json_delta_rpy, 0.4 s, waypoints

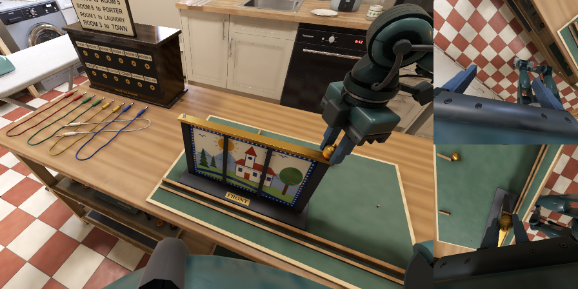R 340 -289 1041, 0 0 -100, -100 2 0, 26. L 315 373 1134, 0 0 -100, 0 -100 0, 110. Base. Head -11 45. Camera 109 -15 1338, 69 -14 -71, -19 -98 0

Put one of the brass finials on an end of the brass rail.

{"right": {"position": {"x": 0.9, "y": 0.2, "z": 0.3}, "rotation": {"roll": 0.0, "pitch": 0.1, "yaw": 33.1}, "grip": 0.37}, "left": {"position": {"x": 0.0, "y": -0.4, "z": 0.1}}, "base": {"forward": 0.1, "left": 0.0, "turn_left": 0.0}, "head": {"pan": 0.1, "tilt": 0.0}}
